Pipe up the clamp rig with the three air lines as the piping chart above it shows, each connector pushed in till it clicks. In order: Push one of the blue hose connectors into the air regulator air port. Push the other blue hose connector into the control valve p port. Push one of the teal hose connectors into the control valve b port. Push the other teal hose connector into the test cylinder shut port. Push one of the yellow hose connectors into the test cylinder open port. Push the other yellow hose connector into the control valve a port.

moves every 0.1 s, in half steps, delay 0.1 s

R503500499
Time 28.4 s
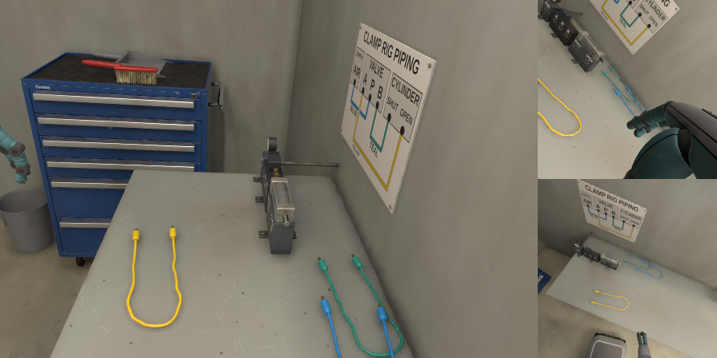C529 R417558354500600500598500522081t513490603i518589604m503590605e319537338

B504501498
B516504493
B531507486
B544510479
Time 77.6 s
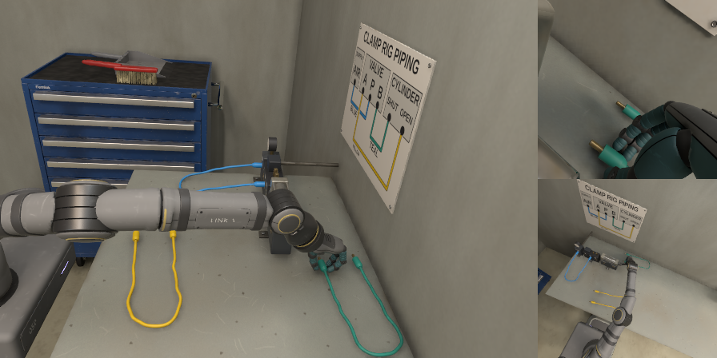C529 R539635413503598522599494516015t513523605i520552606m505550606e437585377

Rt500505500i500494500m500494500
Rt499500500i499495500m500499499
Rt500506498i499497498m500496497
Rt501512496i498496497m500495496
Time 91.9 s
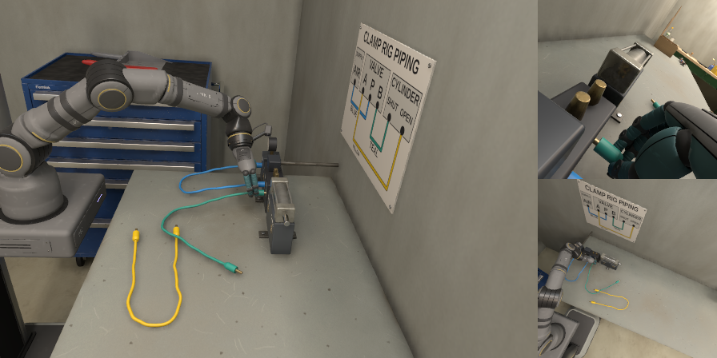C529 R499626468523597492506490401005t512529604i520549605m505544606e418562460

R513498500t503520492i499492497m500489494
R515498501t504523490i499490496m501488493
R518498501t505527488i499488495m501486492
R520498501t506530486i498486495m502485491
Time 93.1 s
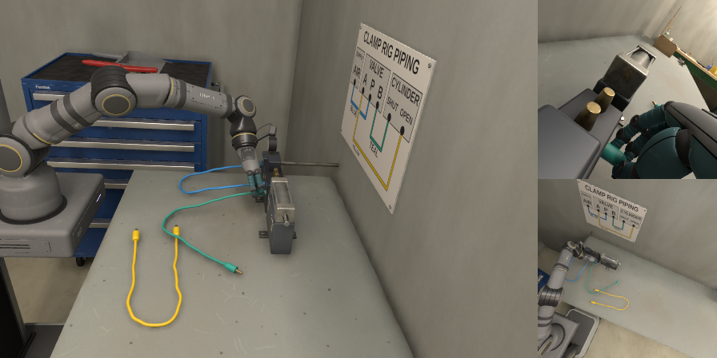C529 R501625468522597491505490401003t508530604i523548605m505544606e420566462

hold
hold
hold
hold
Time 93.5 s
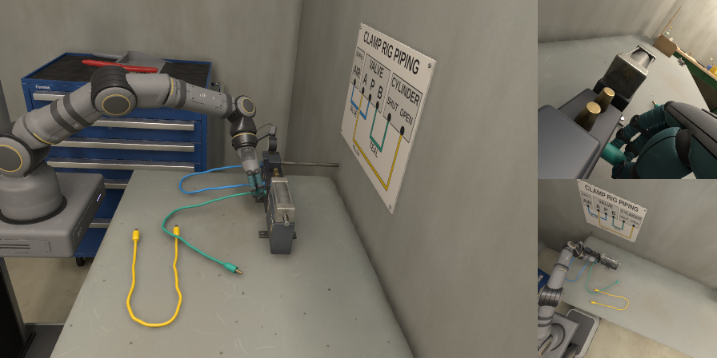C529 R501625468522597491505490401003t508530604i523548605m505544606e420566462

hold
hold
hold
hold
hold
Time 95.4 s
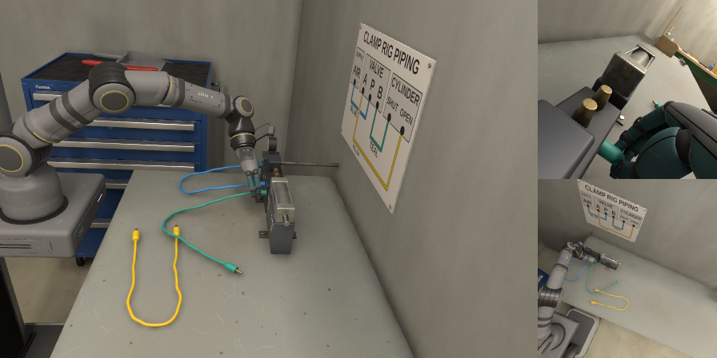C529 R500626468523597492506490401005t510530604i519550605m506545605e419563461

Rt503491501i501507501m499512500
Ri501503500m499505500
Rt500498500m500501500
Rt499501500i500499500
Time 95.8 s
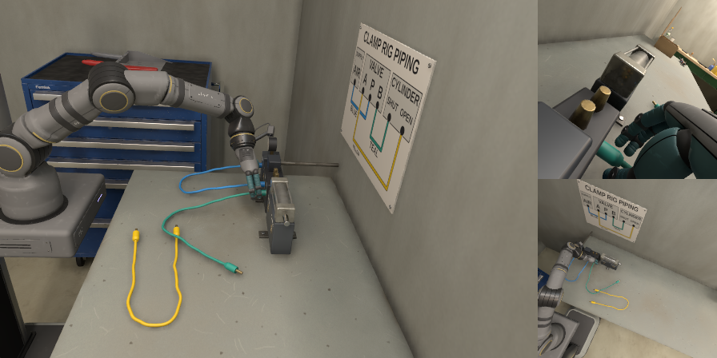C529 R500625468523597492506490401024t513521605i520557606m505558605e419563461

hold
Rt500501500m500499500
R497500501
R495500502
R495500502
hold
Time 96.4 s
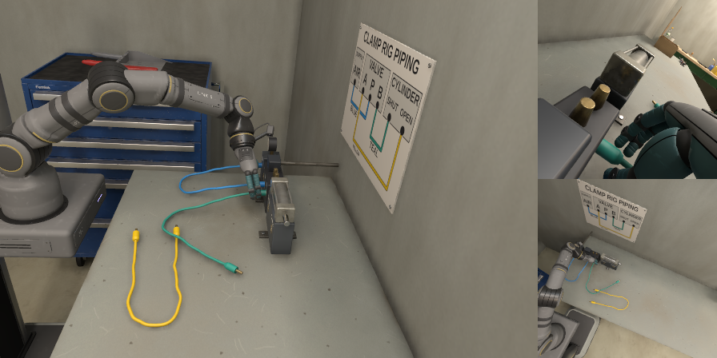C529 R500626468523597492506490401022t513522605i520557606m505557605e419563461

hold
hold
R496484500t500495500i500505500m500506500
R492470498t500491500i500509500m500509500
R484450480500506500500
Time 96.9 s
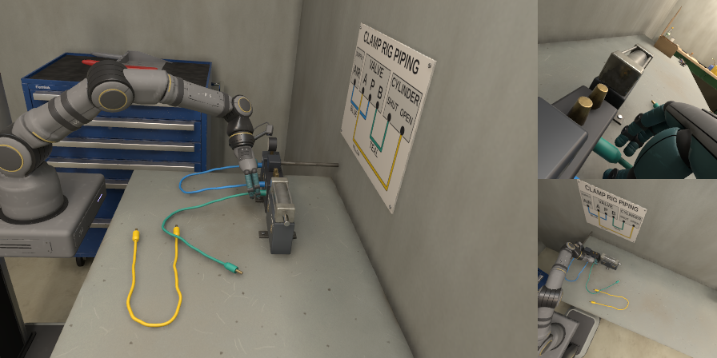C529 R499625468523597492506490401024t513521605i520557606m505558605e418563461

R478442456502510501500
R474450422502518501500
R472468396502524501500
R472482378502526501500e478478452
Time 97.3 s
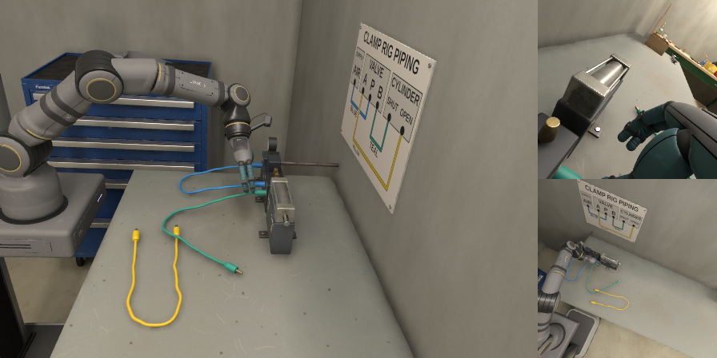C529 R496616460522597491499491400039t513513605i520565606m505565605e414557458

R473492372502528501500
R474500370504528502500
R473506372504528502500
R473512372502528501500
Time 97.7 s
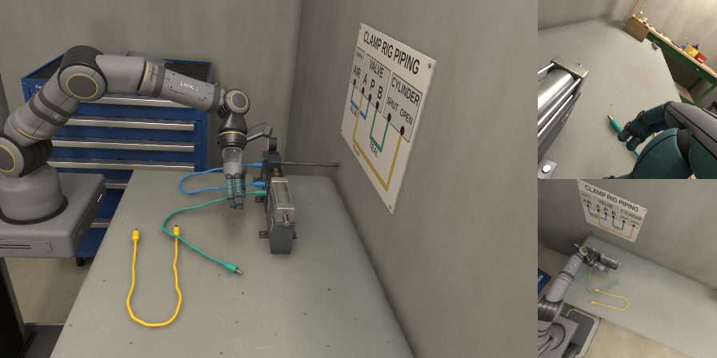C529 R491615438520597489483493402040t513513605i520565606m505565605e410554450

R474518375502528501500
R479530387502524501500
R487544407502520501500
R496548441
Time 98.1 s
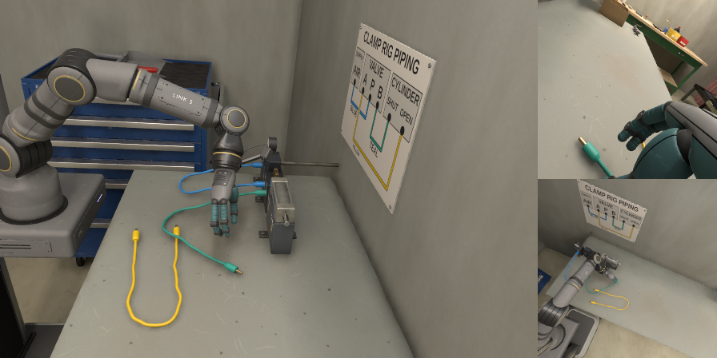C529 R487619417518598488468494406040t513513605i520565606m505565605e409554444

R501544469500506500500
R504528488e509512487
hold
hold
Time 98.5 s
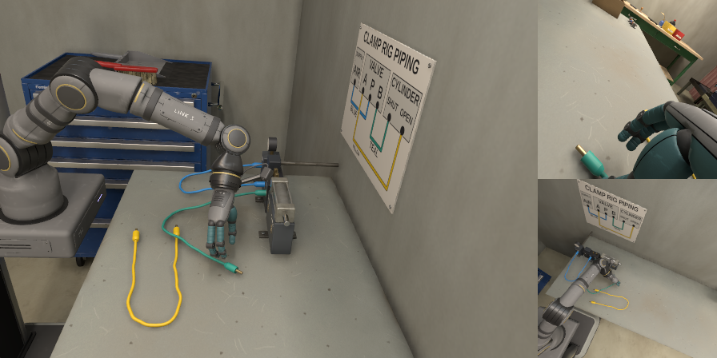C529 R487625412517598487464494407040t513513605i520565606m505565605e412557441

R500500500
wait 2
R502514496t500507500i500494500m500495500
R506528494
R506540492i500494500m500495500
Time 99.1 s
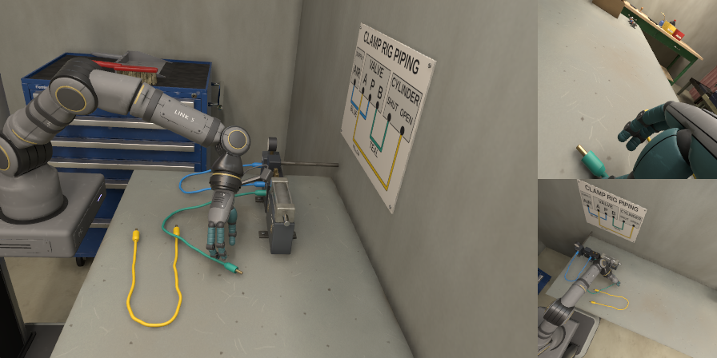C529 R487626411517598487464494407037t513514605i520564606m505564605e412558440

R508542493t500505500i500494500m500495500
R508534493t500504500i500494500m500495500
R505526496t500504500i500494500m500495500
R502516496t500504500i500494500m500495500
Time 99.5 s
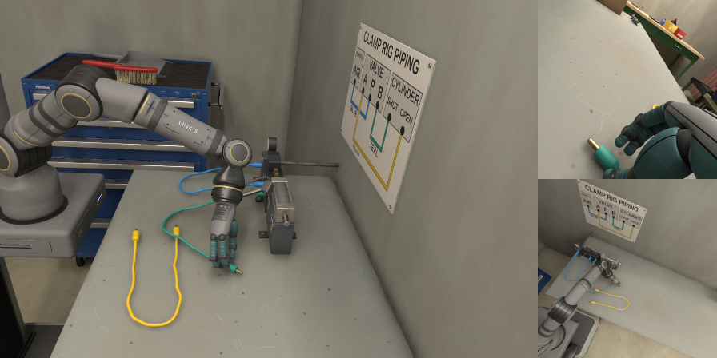C529 R489633410517598487464494407023t513522605i520556606m505558605e415561439

Rt500504500i500494500m500495500
R501504498t500505500i500493500m500495500
Rt500501500i500499499m500495500
Rm500495500
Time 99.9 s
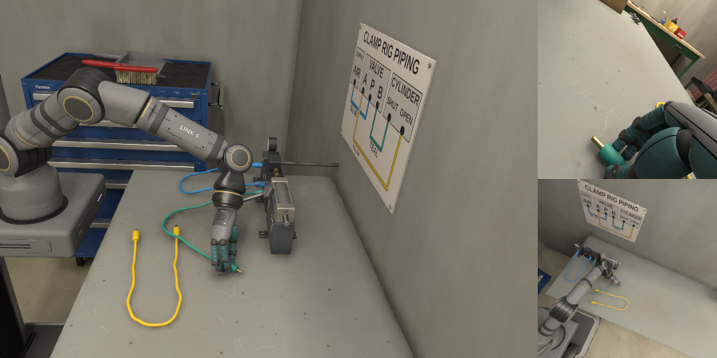C529 R489635410517598487464494407014t513525605i520551606m505552605e415562439

Rt500500499m500495500
Rm500495500
Rt500506499i499498500m500499499
Rt501512497i499495499m500498498
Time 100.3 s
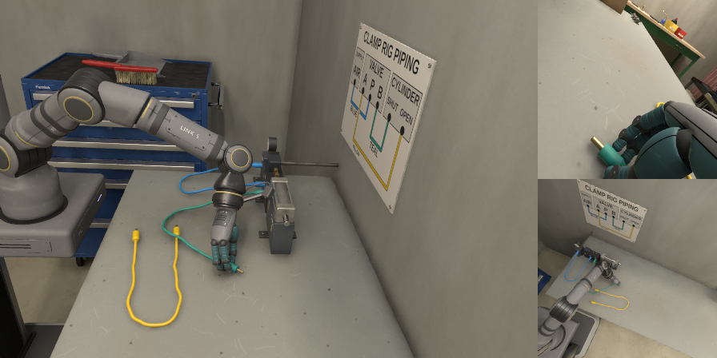C529 R489635410517598487464494407012t513524605i520551605m505547606e415562439

Rt501517495i499493498m500495496
R500500500
Rt501514496m499493497
hold
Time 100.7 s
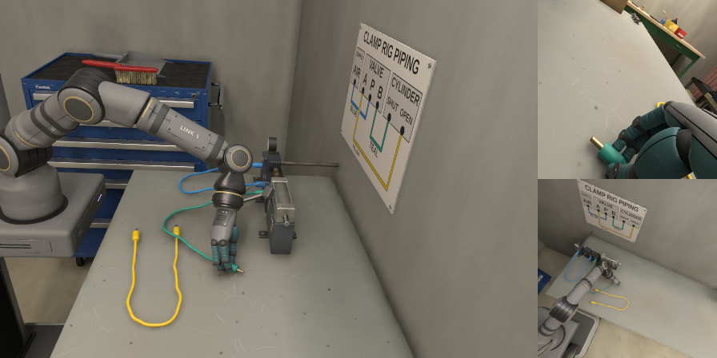C529 R489635410517598487464494407009t513527604i520550605m506548605e415562439

R500492500500498500500
R500478500500494500500
R499452502500488500500
R499426506498478499500
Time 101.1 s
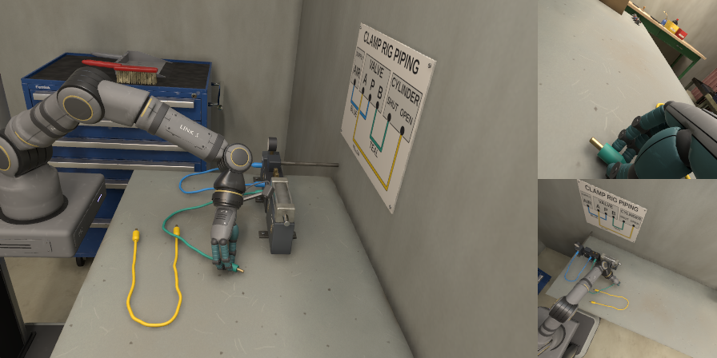C529 R489634410517598487465494406009t513527604i520550605m505548605e415561439

R498414521500472500500
R495416547500466500500
R491434575500464500500
R487456595500464500500e455460524
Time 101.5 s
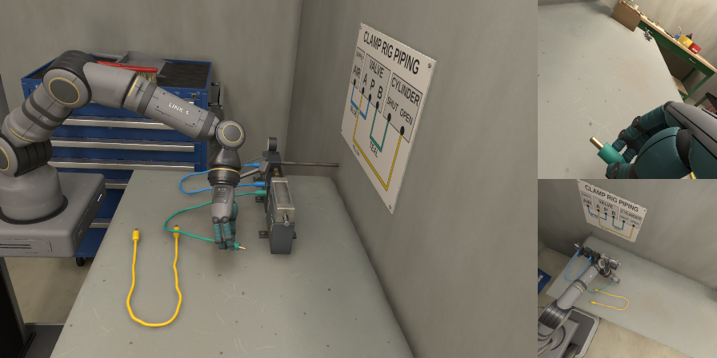C529 R489623412519598489477494403009t513527604i520550605m505548605e408553441

R487480609500466500500
R487496613500468500500
R488508611500468500500
R490516608500470500500
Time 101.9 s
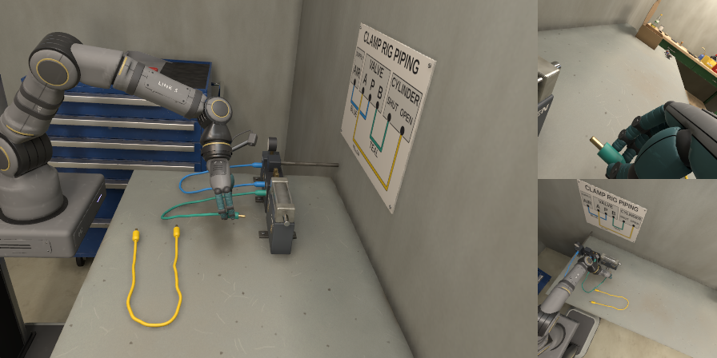C529 R486616431521597494500493400009t513527604i520550605m505548605e401547446

R502526590502476501500
R520538563502482501500
R531540535
R531534514
